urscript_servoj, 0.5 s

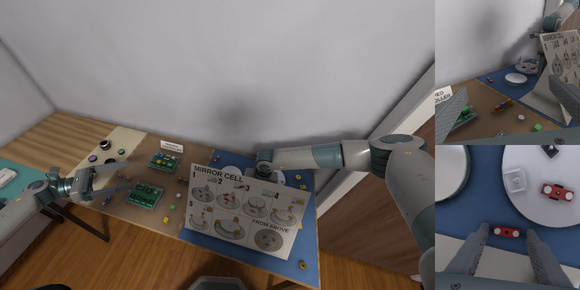R joints 70 30 -112 95 -112 62 81, 543 -153 787, 0 0 -100, -11 -99 0, 58. L joints -9 55 -5 89 -39 61 -87, 503 379 971, 43 -89 -16, -86 -46 22, 128. Torso joints 845. Base. Camera 134 6 1569, 67 3 -74, 5 -100 0
servoj([1.2252, 0.5154, -1.9467, 1.6495, -1.9622, 1.0745, 1.4080]) # right
rq_move(139) # right
servoj([-0.1515, 0.9614, -0.0828, 1.5477, -0.6724, 1.0685, -1.5251]) # left
rq_move(0) # left
set_torso([0.845])
set_base([0.000, 0.000, 0.0000])

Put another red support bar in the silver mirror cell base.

servoj([1.2044, 0.5070, -1.9463, 1.6249, -1.9697, 1.0601, 1.4042]) # right
rq_move(219) # right
set_base([0.000, 0.000, 0.0006])
